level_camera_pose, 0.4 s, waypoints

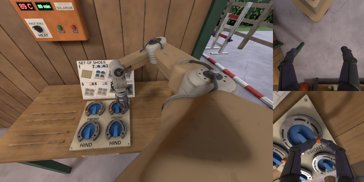R -87 554 396, 0 100 0, 85 0 -53, 8, tips 0 -13 145, 0 12 145. L -413 515 -183, 0 100 0, 10 0 -100, 126, tips 0 74 147, 0 -73 147. Base. Head -56 44. Camera 612, 0 70 72, 100 0 0
R478638349500600500585500447008t500500500i500500500 L397629204500600500510500400126t500500500i500500500 B500500500 E500500

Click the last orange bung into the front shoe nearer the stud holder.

R478640349500600500585500447000t500517492i500475487
